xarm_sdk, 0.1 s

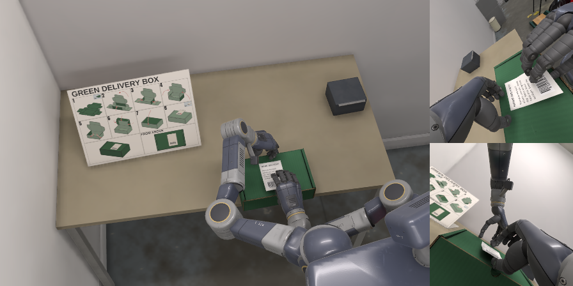R 454 288 911, 79 21 -57, 56 13 82, 38, tips 15 17 124, 21 70 125, 4 70 125, -13 70 122, -28 72 109. L 560 326 894, 0 8 -100, -36 93 8, 45, tips 15 -17 124, 21 -77 125, 4 -77 125, -12 -78 122, -28 -79 109. Base. Camera -418 431 2539, 54 3 -84, -2 -100 -5
right.set_servo_cartesian([453.6, 288.5, 910.7, 125.1, -1.0, 104.4])
right.set_gripper_position(335)
right.move_thumb(14.9, 17.2, 124.5)
right.move_index(20.7, 70.2, 125.5)
right.move_middle(3.6, 70.0, 125.3)
right.move_ring(-12.6, 70.2, 121.9)
right.move_little(-27.7, 72.4, 109.4)
left.set_servo_cartesian([559.7, 325.7, 894.0, 175.5, 1.5, -159.2])
left.set_gripper_position(399)
left.move_thumb(14.6, -16.6, 124.3)
left.move_index(21.0, -76.7, 124.9)
left.move_middle(3.8, -76.5, 124.9)
left.move_ring(-12.4, -77.6, 122.0)
left.move_little(-27.6, -79.4, 109.2)
base.move(0.0, 0.0, 0.0)

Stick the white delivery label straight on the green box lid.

right.set_servo_cartesian([424.7, 287.6, 898.4, 128.3, -0.9, 102.3])
right.set_gripper_position(331)
right.move_thumb(14.9, 18.2, 124.5)
right.move_middle(3.6, 70.1, 125.2)
right.move_ring(-12.3, 69.8, 121.8)
right.move_little(-28.0, 72.8, 109.5)
left.set_servo_cartesian([560.0, 327.3, 888.4, 174.8, 1.7, -158.9])
left.set_gripper_position(419)
left.move_thumb(14.6, -16.5, 124.3)
left.move_index(20.2, -80.3, 126.0)
left.move_middle(3.7, -77.0, 125.2)
left.move_little(-27.7, -79.6, 109.2)
base.move(-0.1, -0.2, 0.0)
